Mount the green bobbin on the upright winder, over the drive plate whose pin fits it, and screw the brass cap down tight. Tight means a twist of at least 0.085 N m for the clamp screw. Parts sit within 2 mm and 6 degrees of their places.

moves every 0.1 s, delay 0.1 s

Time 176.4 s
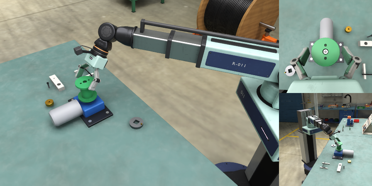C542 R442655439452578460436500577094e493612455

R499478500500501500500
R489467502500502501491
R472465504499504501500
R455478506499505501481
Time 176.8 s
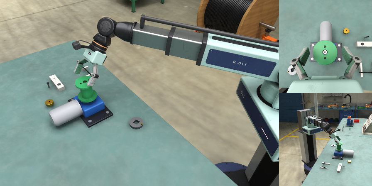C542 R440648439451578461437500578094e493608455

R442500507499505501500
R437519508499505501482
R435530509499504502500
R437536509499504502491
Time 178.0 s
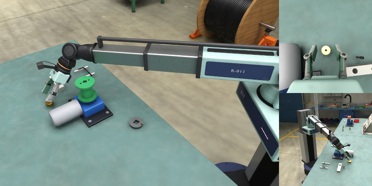C542 R397677446443575466448500586053e453632459

hold
hold
R499506499
R499513499
R499517499
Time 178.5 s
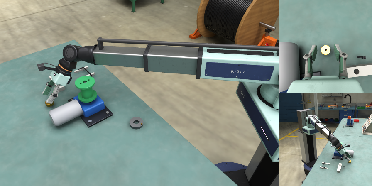C542 R397679446443575466449500586053e454634459

R499516500
R499512500
hold
R500504500
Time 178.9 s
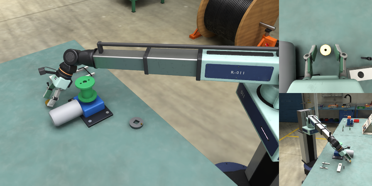C542 R397684446443575466449500586053e453639459

hold
R500500500500501500460
R500500500500501500460
R500500499500500500460
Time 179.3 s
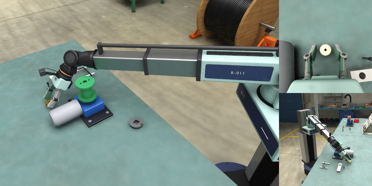C542 R397685446443575466449500586052e453640459

R500500499500500500462
hold
R500500500
hold
hold
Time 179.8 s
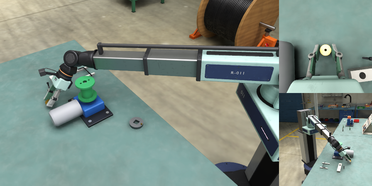C542 R397685446443575466449500586034e453640459

R501485500500501500500
R503469500500502500500
R509450499500503500500
R516439498500504500500
R525435497500505500500
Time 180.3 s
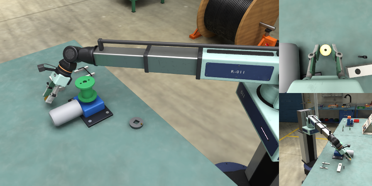C542 R397677446442575467451500587034e454633458

R534437496500506500500
R543441495500506500500
R548446495500506501500
R554452494500506501500
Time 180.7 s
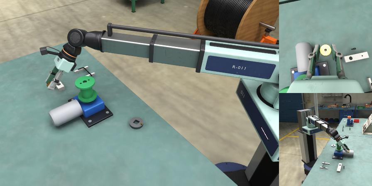C542 R407657444441575471456500590034e465615455

R559461493500507500500
R564477493500507500500
R566493492500506500500
R557505494500505500500
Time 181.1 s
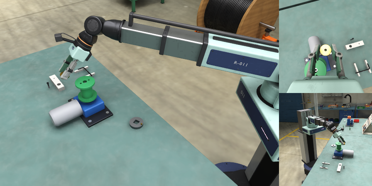C542 R426643442438575476463500593034e485603450

R544511495500504500500
R526509497
hold
hold
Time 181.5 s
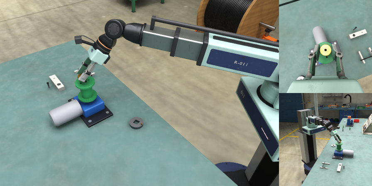C542 R442645440437575479468500595034e502606446

hold
R500500500
hold
R500501500
R500503500
R500505500
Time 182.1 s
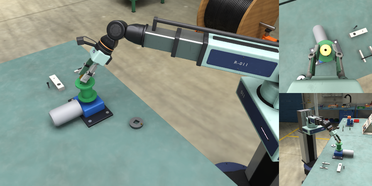C542 R443646440437575479468500595034e503606446

R500506500
R500506500
R500506500
R501505500
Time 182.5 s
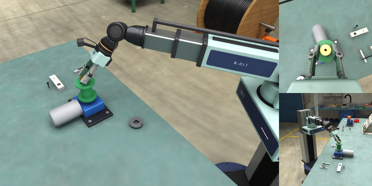C542 R443647440437575479468500595034e503607446

hold
hold
R500501500500500500515
R500501500500500500513
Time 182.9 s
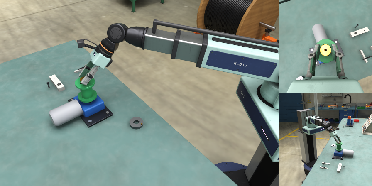C542 R443648440437574479468500595034e503608446

hold
hold
hold
hold
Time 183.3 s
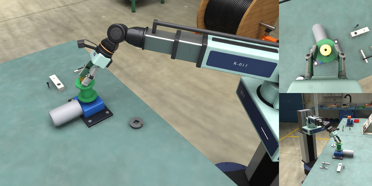C542 R443649440437574479468500595047e503609446

R500498500500499499500
R499487501501497497500
R497476503502493494503
R487475508504489491503
R475482515505485489494
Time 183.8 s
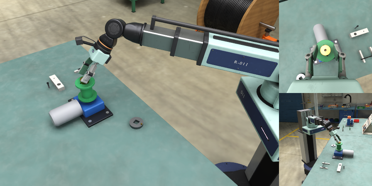C542 R442644440441577477464500593048e501605447

R462498522507483487500
R454510528508482486486
R450519531508482486500
R448523532509482487494
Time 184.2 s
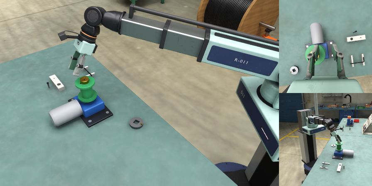C542 R431643447457586474447500585036e482598454

R448523532510482488500
R448524532511482488496
R449525532511482489500
R450527531512482489500
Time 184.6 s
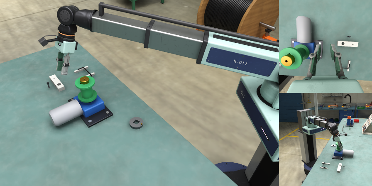C542 R414651458475594476431500572029e455600464

R452531530512482490500
R455536528513482491497
R458541526513482492500
R462544524514483493500
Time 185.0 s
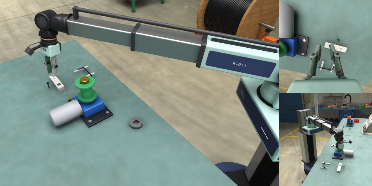C542 R398661468490599486417500556026e431606469

R469542520512485494500
R476537515510488495500
R486524509507492497500
R493512504
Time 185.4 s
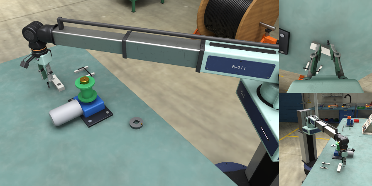C542 R389675475499600498409500542026e414617470

hold
hold
R500501500
hold
R500504501
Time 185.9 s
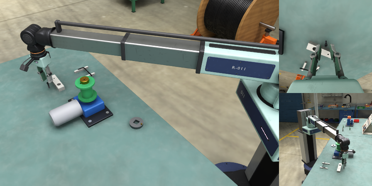C542 R388677476500600500408500540026e412620469

R499510502
R499514502
R499512502
R500507501
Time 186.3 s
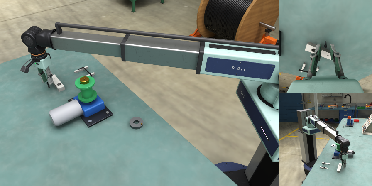C542 R387680476500600500408500540026e412622470

hold
hold
R500500500500500500474
hold
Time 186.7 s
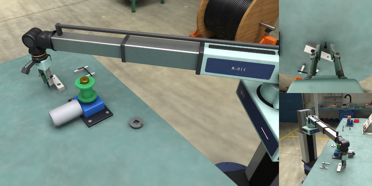C542 R387681476500600500408500540026e412624470

hold
hold
hold
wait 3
R499491498500486500500
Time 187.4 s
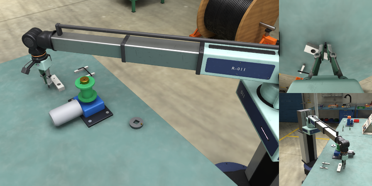C542 R387681476500600500408500540009e412624470

R500481495500472500500
R507473490500454500500
R515471487500442500500
R522473484500435500500
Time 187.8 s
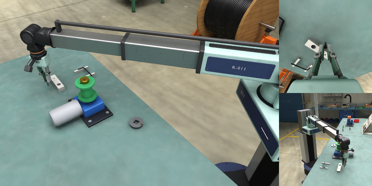C542 R388675474500600500400500508009e412619469

R526474483500432500500
R529475482500431500500
R530476483500430500500
R529476483500430500500
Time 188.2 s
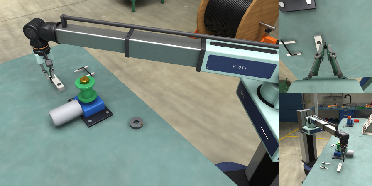C542 R397666469500600500422500437009e420612464

R529476483500430500500
R529476482500431499500
R529476482500431499500
R529476482500430500500
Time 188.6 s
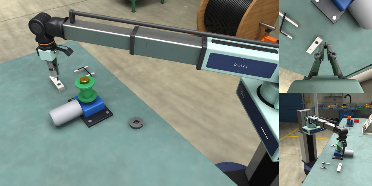C542 R406659463500600500490500401009e429605458

R530476483500430500500
R530477483500430500500
R529476483500430500500
R529476483500430500500
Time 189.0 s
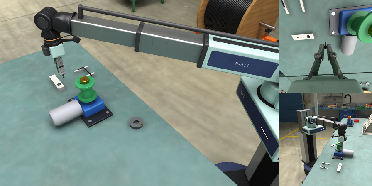C542 R415651457500600500563500423009e439598453

R529476482500430500500
R529476482500431500500
R530476482500431500500
R530478482500430500500
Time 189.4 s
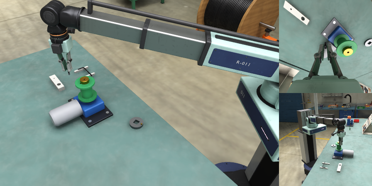C542 R425643451500600500599500490009e448591447

R530481482500430500500
R531488481500430500500
R531495481500433500500
R528501482500441500500
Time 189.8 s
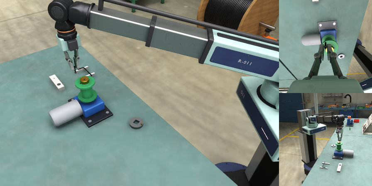C542 R435637445500600500577500563009e458585442

R523503485500453500500
R514503491500470500500
R507502496
hold
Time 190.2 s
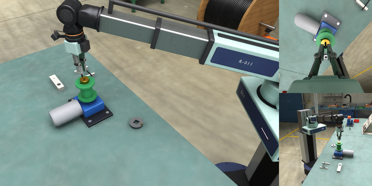C542 R442638440500600500537500593009e466586437

hold
hold
R502501499
R504503499
hold
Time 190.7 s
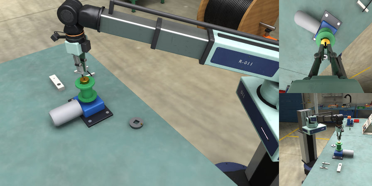C542 R442638440500600500535500594009e466586437

R502502499
hold
R500500500500499499500
hold
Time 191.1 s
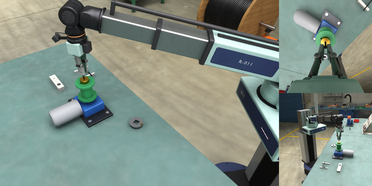C542 R443639439500600500535500594009e467587436

hold
R500500500500500500500
R500501500
R500503500
R500505500
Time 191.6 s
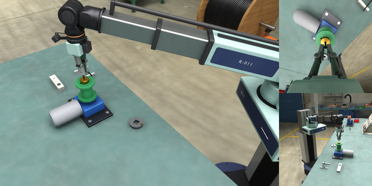C542 R443639440500600500535500594009e467587436

R500507500
R500507500
R500507500
R500507500
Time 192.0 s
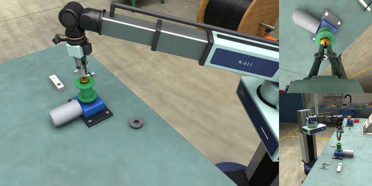C542 R443641440500600500535500594009e467589436

R500507499
R500507499
R500507500
R500507500
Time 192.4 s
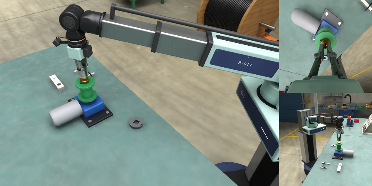C542 R443643439500600500535500594009e467591436

R500507500
R500505500
hold
hold
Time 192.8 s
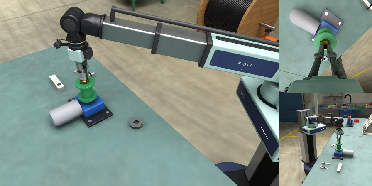C542 R443645440500600500535500594009e467593436

R499501499500522500500
R499501499500544500500
R499501499500561500500
R499501499500567500500
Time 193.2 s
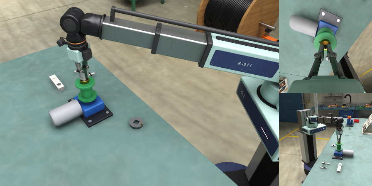C542 R443645439500600500559500581009e467593436

R499501500500568500500
R499501500500569500500
R499501500500569500500
R500501500500570500500
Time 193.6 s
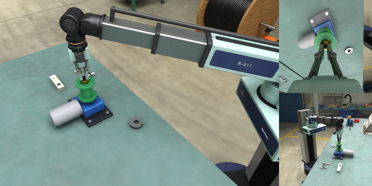C542 R443645439500600500598500517009e467593436

R500501500500570500500
R500501501500570500500
R500501501500569500500
R501501501500569499500
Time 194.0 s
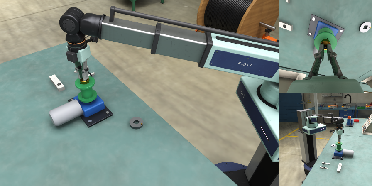C542 R442645439500600500582500443009e467593436

R501501501500569499500
R501501501500570499500
R502501501500570500500
R502501500500570500500
